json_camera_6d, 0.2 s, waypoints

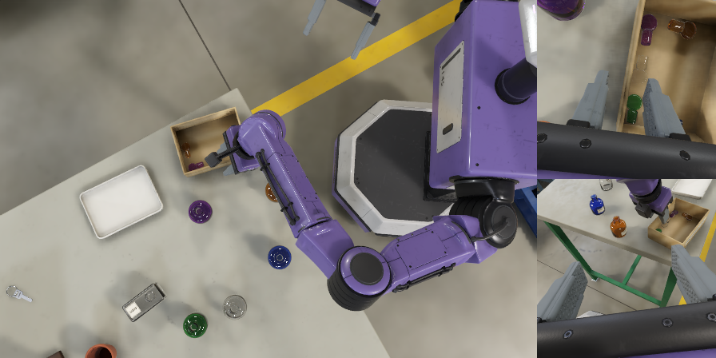R 125 -273 1052, -41 82 40, -89 -46 4, 94. L -95 -41 1227, -40 24 89, -30 -95 12, 40. Camera 1265, -1 -13 -99
{"right": {"position": [0.125, -0.273, 1.052], "rotation": [-0.215, 0.337, -0.917, -0.886, -0.462, 0.038], "gripper": 0.094}, "left": {"position": [-0.095, -0.041, 1.227], "rotation": [-0.866, 0.220, -0.450, -0.301, -0.946, 0.118], "gripper": 0.040}}

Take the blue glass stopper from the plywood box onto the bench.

{"right": {"position": [0.125, -0.273, 1.052], "rotation": [-0.215, 0.337, -0.917, -0.886, -0.462, 0.038], "gripper": 0.094}, "left": {"position": [-0.095, -0.040, 1.236], "rotation": [-0.866, 0.220, -0.450, -0.301, -0.946, 0.117], "gripper": 0.040}}
